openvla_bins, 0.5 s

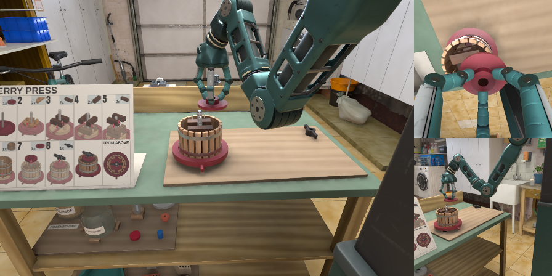R 17 -125 738, 1 88 47, 80 28 -54, 35, tips 0 -25 151, 22 13 152, -23 13 152. Base. Camera 458, 0 -88 -47

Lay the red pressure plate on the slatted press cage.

99 134 128 128 124 127 34 128 128 128 128 128 128 128 128 128 128 128 128
